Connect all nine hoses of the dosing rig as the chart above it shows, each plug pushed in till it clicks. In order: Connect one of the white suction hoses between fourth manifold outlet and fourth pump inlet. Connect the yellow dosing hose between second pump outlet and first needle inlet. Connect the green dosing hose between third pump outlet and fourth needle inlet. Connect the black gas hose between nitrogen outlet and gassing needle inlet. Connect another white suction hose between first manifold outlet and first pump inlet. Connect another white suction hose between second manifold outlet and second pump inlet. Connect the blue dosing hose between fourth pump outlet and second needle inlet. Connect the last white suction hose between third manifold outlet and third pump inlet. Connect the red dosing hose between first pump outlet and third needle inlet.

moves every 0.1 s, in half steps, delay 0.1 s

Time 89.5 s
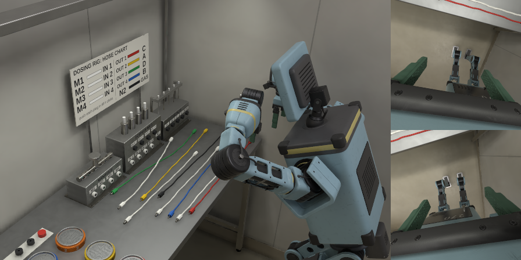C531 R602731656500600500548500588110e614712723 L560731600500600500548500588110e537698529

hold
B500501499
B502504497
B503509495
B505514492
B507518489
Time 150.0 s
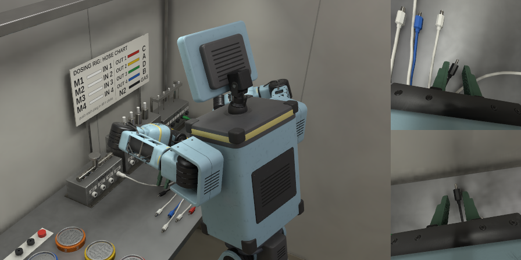C531 R553798754520587546591500459027e610719709 L477798617476587456413500549027e442717591

hold
hold
R500510502 L502504502500512500500
R501520504 L505508505500524500500
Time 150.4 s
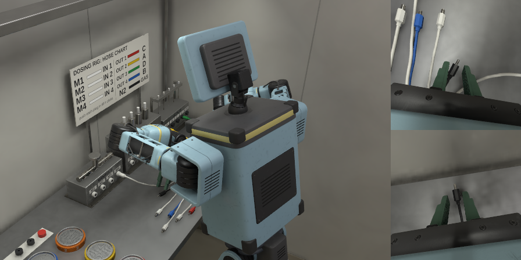C531 R553798754520587546591500459027e610719709 L477798617476587456413500549027e442717591

R503524504 L507512505500530500500
R503522504 L505514505500528500500
R503522504 L503522504500524500500
R501522504 L500530500500518500500
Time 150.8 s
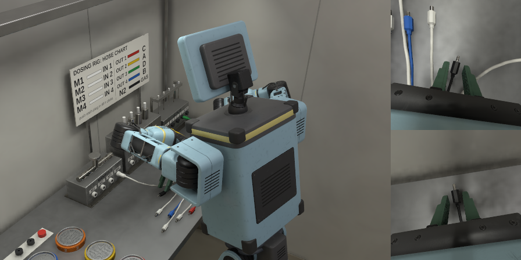C531 R554803755521587546591500459027e609721709 L478801618467587462425500566027e444718594

R501520504500502500500 L500530498
R501514504 L500524498
hold
hold
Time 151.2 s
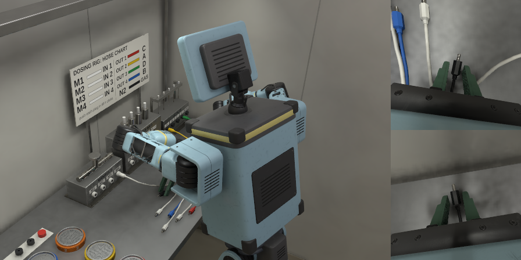C531 R554807756521587545591500459027e608723709 L478807618465587464429500570027e445721595

L498500500
R500500500500500500473 L498500500500500500473
hold
L500500500
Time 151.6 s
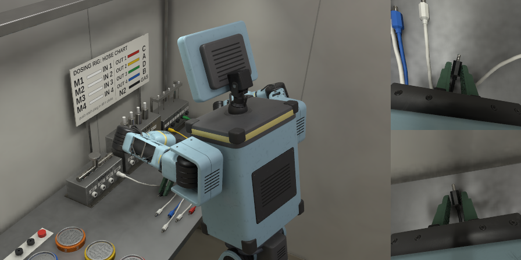C531 R554806755521587545591500459016e608723709 L478807618465587464429500570016e445722595

hold
R499486496 L502486502
R496462493 L503462505
R496458493 L504458507
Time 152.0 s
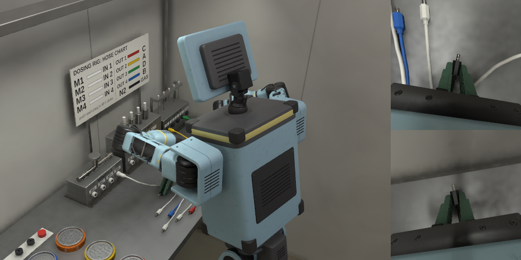C531 R554803755521587546591500459015e609722709 L478803618465587464429500570015e445719595

R499478496 L503478504
hold
hold
L500500502
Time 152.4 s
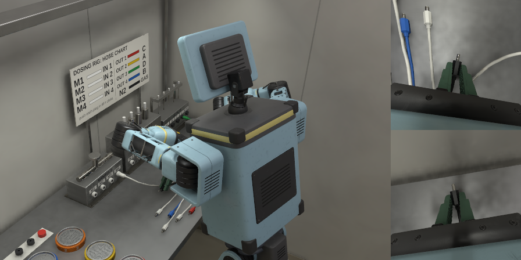C531 R554800754521587545591500459015e609721709 L478800619465587464429500570015e445718595

R500494498500496502500 L500494502500504500500e505488503
R500484498500488500500 L502484502500512500500
R497474496500478500500 L503474504500520500500
R496470493500470500500 L505470505500526500500
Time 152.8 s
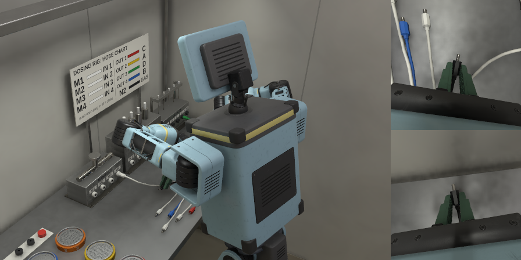C531 R553798754518587547594500465015e611720708 L479798619463587467433500574015e445715595

R496466491500464500500e537478493 L504466509500528500500
R496472489500464500500 L506470511500530500500
R494476489498464500500 L507476513500530500500
R494478489498464500500 L507478515500530500500
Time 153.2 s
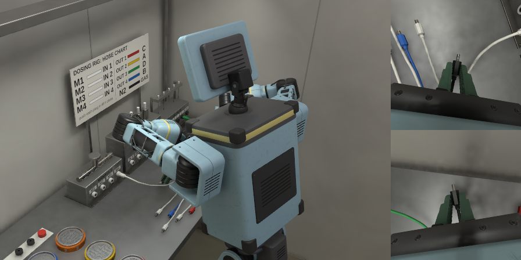C531 R552791752505586550600500490015e619716707 L480791621456587476451500587015e446710596

R494478489500464500500 L510476518500530500500
R492474491500464500500 L511474524500530500500
R493468495500464500500 L515470532500530500500
R494464499500466500500 L516464542500530500500
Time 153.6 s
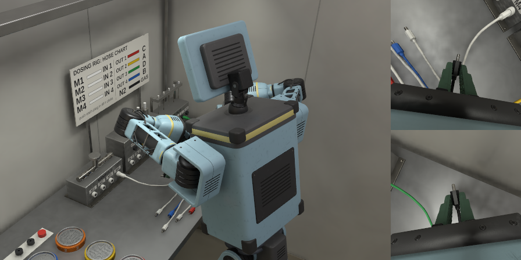C531 R551785750491587549598500518015e626715704 L482786626452587486472500596015e448705598

R493460504500466498500 L518458551500530500500
R489458508500464498500 L520456559502530500500
R479464516502464498500 L520460569504530499500
R465472527504466497500 L516466582508528498500
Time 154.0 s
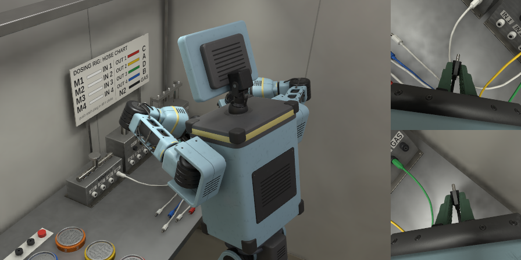C531 R548776752477586545589499546015e632713702 L487776640450587500498499600015e454698602

R454484534503470495500e466488515 L513476593511526496500
R452498534505476495500e455490519 L506486603517524495500
R457504529505482495500 L503492607519522494500
R468506523503486495500 L505498607521522494500
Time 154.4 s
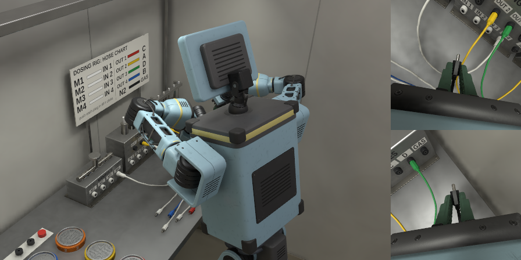C531 R538775758472586543578495562015e623711705 L488772662455587518515488598015e458698605

R473502520504490497500 L506496609522522496500
R475506517504490497500 L506498611522522496500
R473506518504490497500 L504498609521520494500
R473504518502492498500 L504496609521520494500
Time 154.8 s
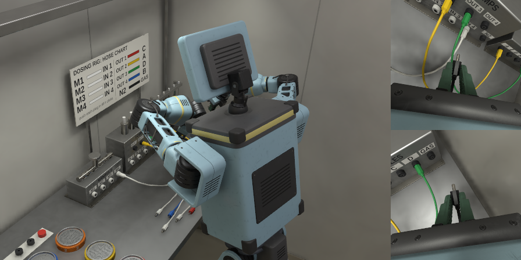C531 R533775762471586542573492567015e618711707 L489771683461585535529475592015e462701608

R464508524504488497500 L503500607521522494500
R446516537507478495500 L500508604521520494500
R436528539509474492500 L489532588517516495500
R442540534509472492500e428516508 L474560564511512496500
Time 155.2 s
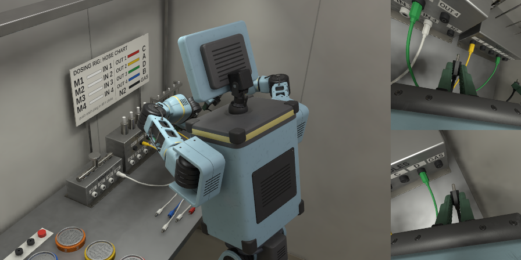C531 R523778768468585542564487576015e608713709 L489772705471580552540461583015e467707612

R452548524509474494500 L463580538
R463550518507476496500 L459590518504502499500
R472546512505482497500 L460580502
R479538508 L461564487
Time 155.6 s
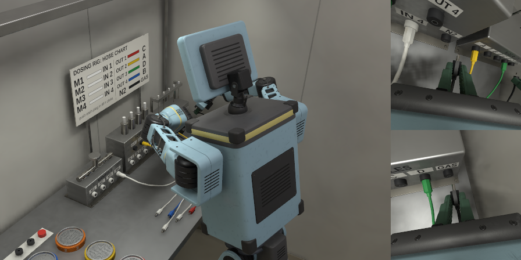C531 R513789773464584540548480585015e595718710 L481789713474578556543457579015e471720613

R485524505502498500500 L473538485
L490518490
hold
R504500499
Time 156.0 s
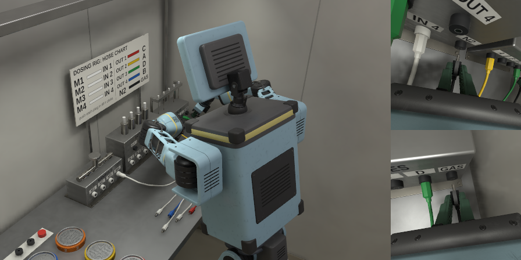C531 R510793774463584540546479586015e590722710 L477796711474578557543457579015e468725611

L500500500
hold
hold
R493500505498500498500 L491500506
R485500509497502496500 L484500509
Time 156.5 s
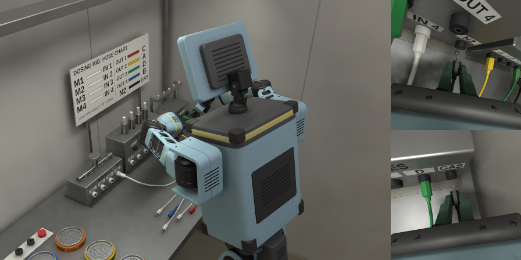C531 R511793774463584540546479586015e590721710 L477796711474578557543457579015e468725611

R482502510 L484502509
R483500507 L482500510
R489500506 L476500515
R495500505 L467500517
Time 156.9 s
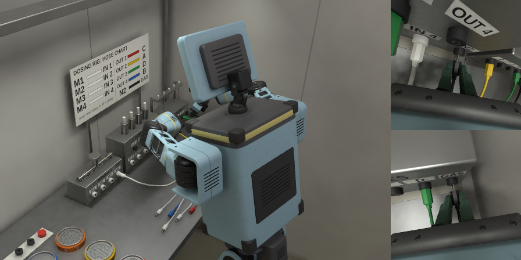C531 R507793776465585539546479586015e584723709 L473796713474578556543457579015e469726612

R493500505 L462500522500500500500
R489500508 L456500523
R487500509 L456500523
R484500511
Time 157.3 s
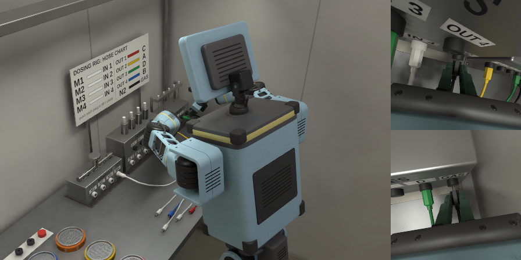C531 R507793776465585539547479586015e581724708 L471796714477581554542458580015e472728612

R478500515
R473500518 L465500519
R469500518502500502500 L476500513
R465500521 L487500509
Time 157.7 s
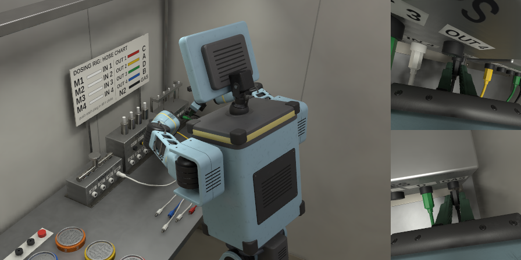C531 R506793777467586538546480586015e577725707 L471796714476580555543458580015e471728612

R467500521 L491500506
R473500518 L493500505
R488500511 L499500504
R502500502 L502500502
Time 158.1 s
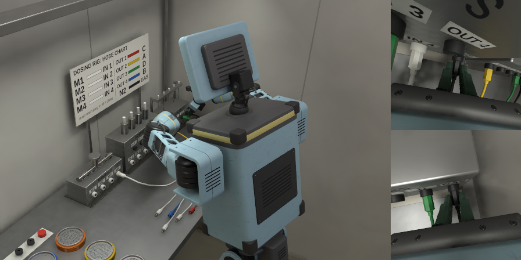C531 R505793778467587538546480587015e577725707 L471796714475579556543457580015e470727612

R504500499e524488505 L502500500
hold
hold
hold
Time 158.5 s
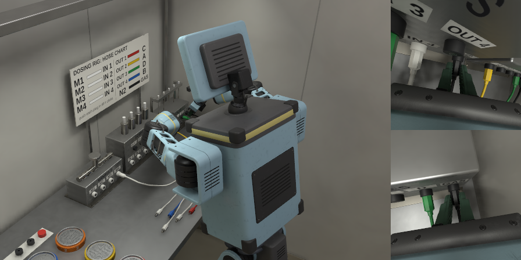C531 R505794778465585539546479586015e580723708 L471796714475579556543457580015e470727612

R502498500500500500512 L500500498500500502510
L500500498500500500505
L502498500500500500500
hold
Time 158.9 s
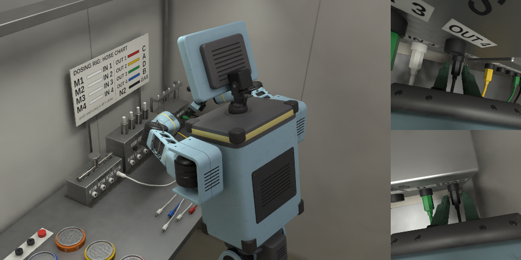C531 R505793777465585539546479586027e580723708 L471796714474579556543457580025e470727612

R503492495 L505490493
R508478490 L510470480
R516458480500502502500 L515444462
R525444471498506502500 L522426449
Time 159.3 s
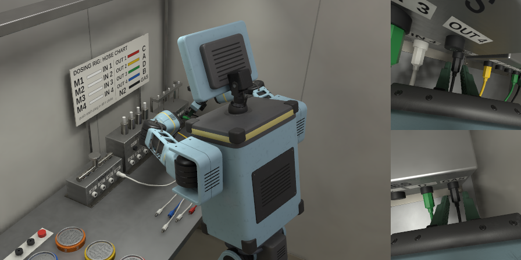C531 R506791776465585539546479586027e583721709 L472793712474579556543457580020e467724611

R529444464496512503500 L524422436496494501500e456424476
R527454460495520505500 L520430427490486502500
R523468463493524507500 L512446426484478503500
R520476467493526507500 L503468432478472502500
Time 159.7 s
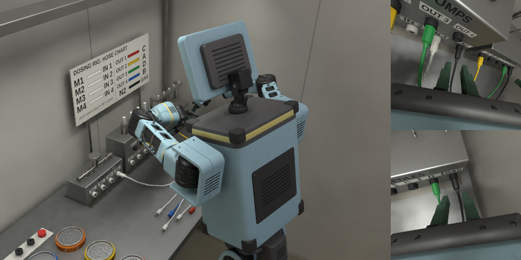C531 R512780769467585541555482582027e595713710 L477778698471580553540460583020e457709606

R518480470493526507500 L498484437476470503500
R516482470493526507500e524484497 L496492442476468505500
R518484470493526507500e522484498 L495494444476468505500
R516484470493526507500 L493492444476468505500
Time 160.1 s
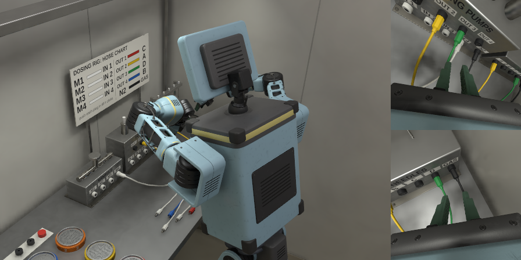C531 R516776762471585543570489570027e602710710 L477773685459586532521475594020e458702606

R518488470493528507500 L495494444476468505500
R517484472493526507500 L495494446476468505500
R515486475493524507500 L496494452478472504500
R512490479495518505500 L496494462484478503500
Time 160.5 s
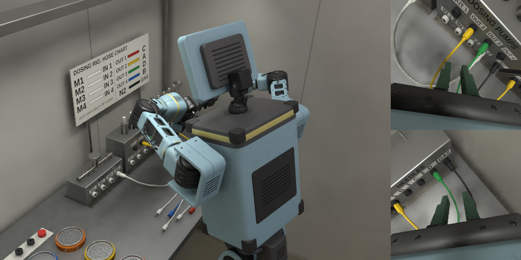C531 R521772755475586544585497553027e608709709 L475771671451587503495494600020e462701608

R507494486496512503500 L499496474490486502500
hold
L500500498498498500500
R500500500
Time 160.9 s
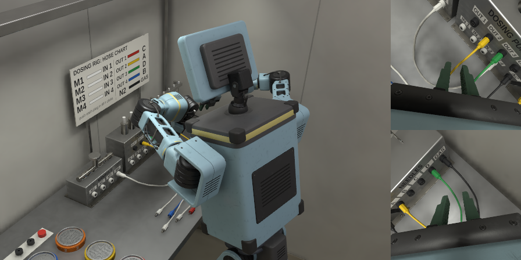C531 R522771752477586544589500546027e608708709 L475771666450587494487500599020e462701608

hold
B496501499
B484503499
B471505499
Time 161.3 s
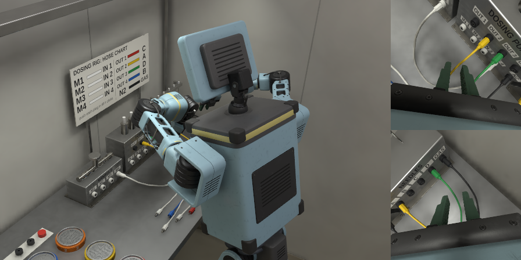C531 R523771752477587544589500546027e610708707 L476771666451587493487500599020e464701606

B465507500
B471506500
B486503500
hold
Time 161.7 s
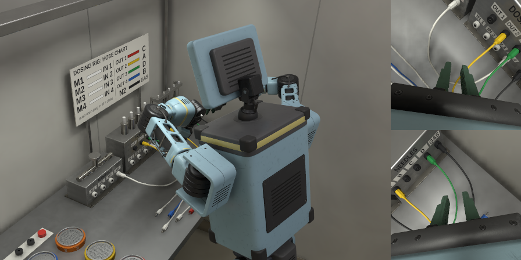C531 R531770740476586545589500546027e616708697 L484770654450586494487500599020e470701597

hold
hold
hold
hold
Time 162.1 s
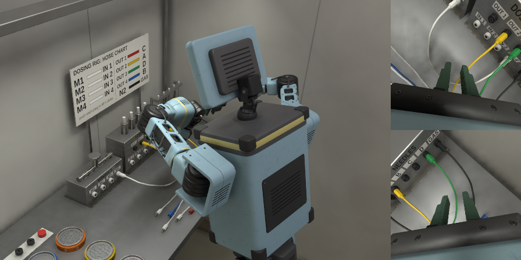C531 R530771741477587544589500546027e616708697 L483771656451587493487500599020e470701597

hold
hold
hold
hold
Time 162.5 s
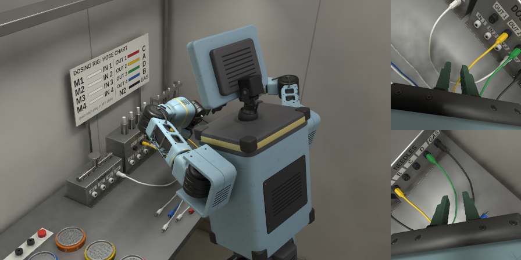C531 R530771741477587544589500546027e616708697 L483771655450587493487500599020e470701597

R504504487500508500500 L497504476500492500507
R505512476500516500500 L493512455500482500500
R505518462500524500500 L486518431500474500500
R507520454500532500500 L485522415500468500500
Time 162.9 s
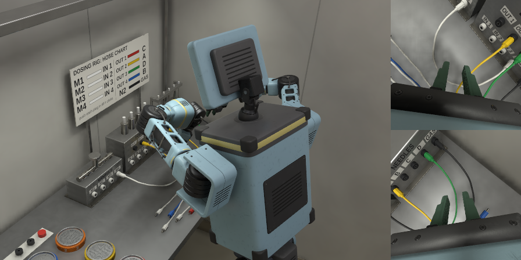C531 R531772738479587546591500541027e616709697 L483772650451587490480500598027e468701595

R508522449500534500500 L486524409500464500500
R508524449500534502500 L487524407500462500500
R508524449500534502500 L487522407498464500500
R510524449500534500500e472504504 L486522409498464500500
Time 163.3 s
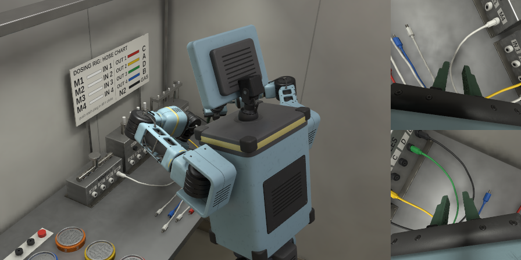C531 R533777726492586550599501514027e612711698 L479777628456587477453499588027e455703585

R510524449500534500500 L486522411500464500500
R510524449500534500500 L488524409500464500500
R511526451500534500500 L488524409500464498500
R511532455500534500500 L489530413500464498500
